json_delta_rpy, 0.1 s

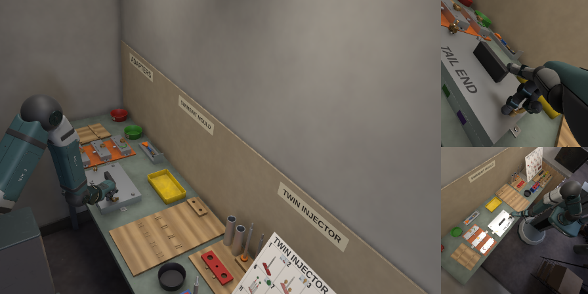R 322 -414 54, 20 -23 -95, 42 -86 30, 0, tips 54 86 90, 21 44 123, 6 44 75. Base. Camera -711 -75 1069, 63 -53 -57, -58 -81 12

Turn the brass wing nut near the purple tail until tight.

{"arm": {"thumb": {"thumb_x": 1.7, "thumb_y": 1.8, "thumb_z": 0.9}}}
